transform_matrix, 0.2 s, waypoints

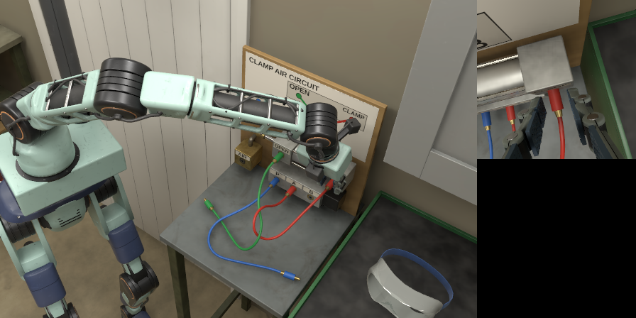R 486 493 168, -13 38 -92, 95 32 0, 32. Base. Camera 1011 -149 1075, -56 41 -72, 58 81 1
matrix: -0.292 0.947 -0.131 0.486 0.868 0.320 0.379 0.493 0.401 -0.004 -0.916 0.168; gripper: 0.032
base: 0.000 0.000 0.000

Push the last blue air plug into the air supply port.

matrix: -0.273 0.954 -0.123 0.487 0.875 0.299 0.382 0.488 0.401 -0.004 -0.916 0.174
